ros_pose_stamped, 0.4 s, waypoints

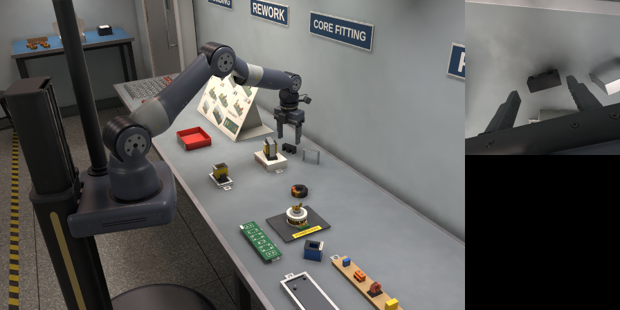R 629 280 58, 0 1 -100, 59 -81 0, 73. Base. Camera 199 -1130 771, 13 87 -47, 98 -17 -6
pose: {position: {x: 0.6295, y: 0.2796, z: 0.0584}, orientation: {x: -0.951, y: -0.308, z: -0.003, w: 0.002}}
gripper: {position: 0.0726}
base: {forward: 0.0000, left: 0.0000, turn_left: 0.000}

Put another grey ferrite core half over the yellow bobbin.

pose: {position: {x: 0.6307, y: 0.2762, z: 0.0220}, orientation: {x: -0.951, y: -0.308, z: -0.004, w: 0.003}}
base: {forward: 0.0000, left: 0.0002, turn_left: 0.000}
